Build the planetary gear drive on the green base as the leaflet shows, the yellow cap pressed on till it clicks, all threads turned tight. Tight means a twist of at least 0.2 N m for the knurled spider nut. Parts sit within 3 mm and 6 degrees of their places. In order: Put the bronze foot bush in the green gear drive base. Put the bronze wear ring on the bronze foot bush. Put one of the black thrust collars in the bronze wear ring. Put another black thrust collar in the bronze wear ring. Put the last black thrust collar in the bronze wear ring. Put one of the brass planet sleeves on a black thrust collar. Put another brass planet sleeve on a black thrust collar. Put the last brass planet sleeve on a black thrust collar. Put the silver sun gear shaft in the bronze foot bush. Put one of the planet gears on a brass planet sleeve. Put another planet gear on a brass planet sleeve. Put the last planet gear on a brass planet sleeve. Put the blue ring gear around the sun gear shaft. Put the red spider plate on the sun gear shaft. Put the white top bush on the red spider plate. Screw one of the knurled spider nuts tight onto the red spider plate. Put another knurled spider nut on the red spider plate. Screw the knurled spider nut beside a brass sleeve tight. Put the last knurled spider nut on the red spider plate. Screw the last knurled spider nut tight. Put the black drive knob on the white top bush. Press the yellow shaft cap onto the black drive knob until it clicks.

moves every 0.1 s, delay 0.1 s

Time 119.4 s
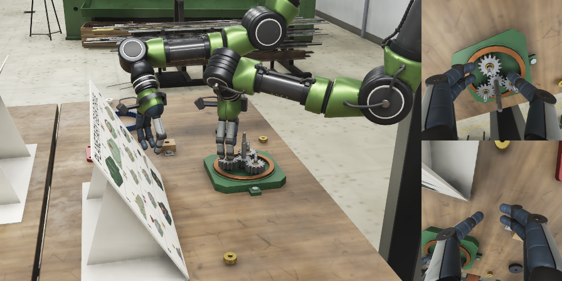C524 R467640558503600496442505581028t500477645i512522647m488522646e539571591 L512637545501600504520496598056t500537645i512464647m488464646e590584502

R502498499 L476508457501494501500
L485506463500495501500
L491503475
hold
hold
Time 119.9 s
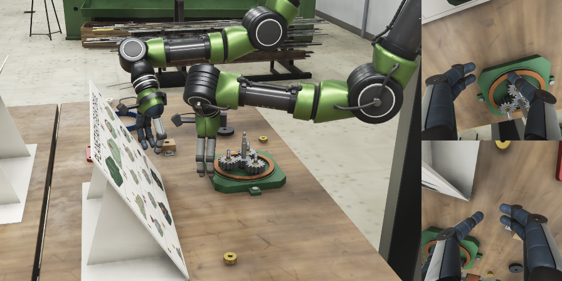C524 R467640558503600496442505581028t500477645i512522647m488522646e539571591 L503640530501600505513495599056t500537645i512464647m488464646e587584499

hold
hold
hold
L501499499 B502498499
B507491494
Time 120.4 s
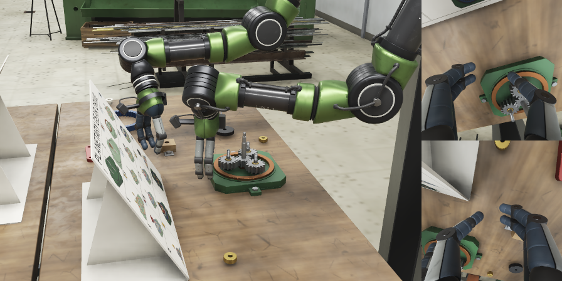C524 R467640558503600496442505581028t500477645i512522647m488522646e539571592 L503640530500600505513495599056t500537645i512464647m488464646e586584499

L500500500 B514481488
B521471482
B527463476
B531456471
R500500502499500500500 B535451468
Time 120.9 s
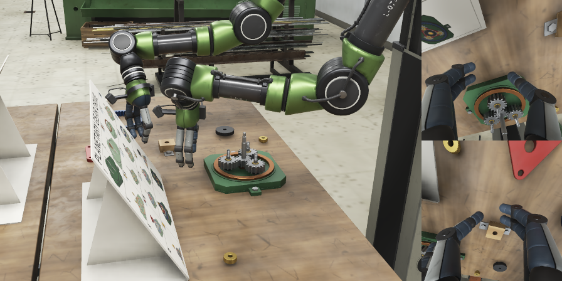C524 R453640583503600496448505585028t500477645i512522647m488522646e527571611 L486640552501600505520495598056t500537645i512464647m488464646e567583515

B537448467
B538447466
B537447466
B535450468
B531456472
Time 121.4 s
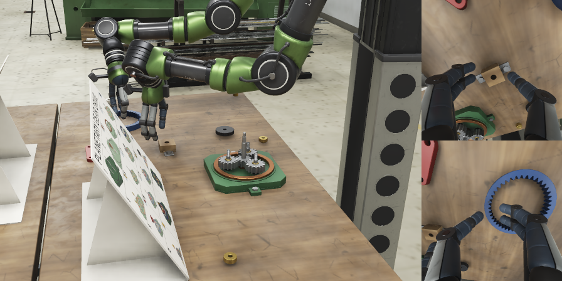C524 R433640627502600495459506591028t500477645i512522647m488522646e510571646 L462640593501600505532495595056t500537645i512464647m488464646e539584546

B527463476
B521471481
B515480487
B507491493
hold
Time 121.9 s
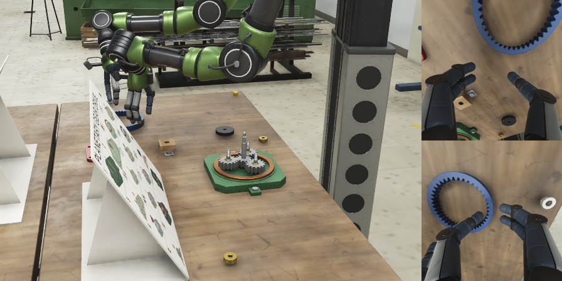C524 R425640651502600494464506593028t500477645i512522647m488522646e504572664 L452640615502600504538496592056t500537645i512464647m488464646e526584563

hold
hold
hold
hold
hold
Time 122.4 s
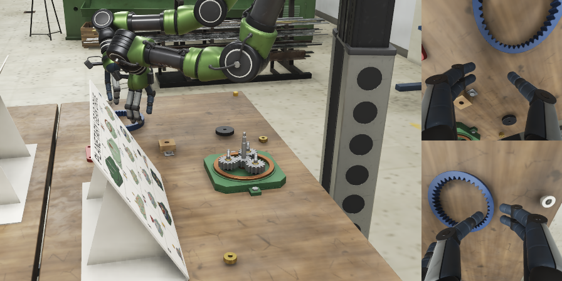C524 R426640650502600495464505593028t500477645i512522647m488522646e504571664 L453640614502600505538495592056t500537645i512464647m488464646e526583562

hold
hold
hold
hold
hold
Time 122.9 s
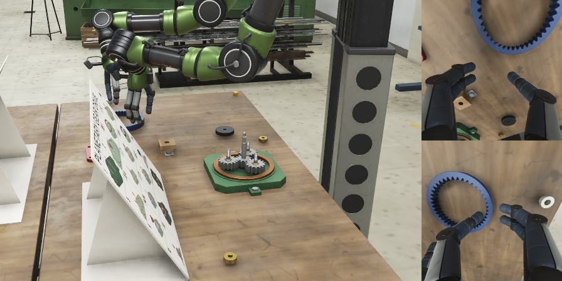C524 R426640650502600495464505593028t500477645i512522647m488522646e504571664 L453640614502600505538495592056t500537645i512464647m488464646e526584563

hold
R502500503 L492499501t500494500i500506500m500506500
R503500505500501500500 L482499502t500488500i500512500m500512500
L467499503t500488500i500512500m500512500
R502499502 L456500505t500498500i500502500m500501500
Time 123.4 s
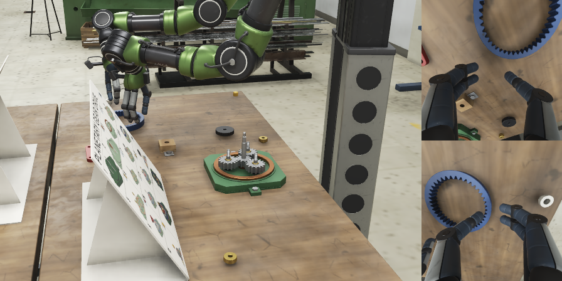C524 R426640651502600495465505594028t500477645i512522647m488522646e504572665 L447640614502600505538495592037t500527645i512473647m488474646e521581564

L449499505t500494499i500505499m500505499
L449499505t500499500i500502500m500501500
L457498504500500500500t500494499i500506499m500505499
L469498503t500499500i500502500m500502500
L483498502t500497500i500502500
